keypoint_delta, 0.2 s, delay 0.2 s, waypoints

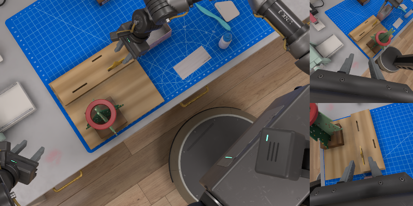R -121 1296 329, -44 84 -30, -56 0 83, 40. L -359 1119 11, 20 84 51, 93 0 -36, 44. Base. Camera 1415, -1 99 12, 100 1 0

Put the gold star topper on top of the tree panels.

R493514495494500510506500492 L500500500500501500500500500 B500500500
